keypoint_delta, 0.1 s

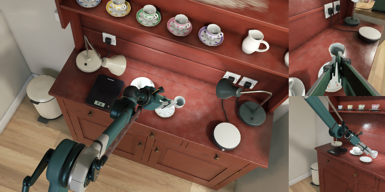R 254 1361 708, 73 65 21, 28 0 -96, 4. Camera 1475, 7 88 48, 100 -8 0

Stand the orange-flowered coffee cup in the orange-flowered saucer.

R478499479489503520491503531
